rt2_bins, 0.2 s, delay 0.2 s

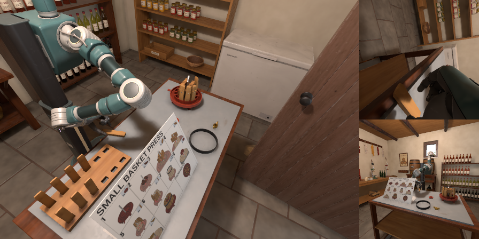R -64 -297 855, 22 -53 -82, 93 38 1, 31, tips 15 15 124, 15 78 126, 6 44 74, -10 40 66, -21 39 60. Base. Camera -419 -841 1549, 64 27 -72, 46 -88 8

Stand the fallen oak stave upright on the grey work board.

0 128 128 121 128 128 128 173 128 128 128 128 128 128 128 128 128 128 128 128 128 128 128 128 128 128
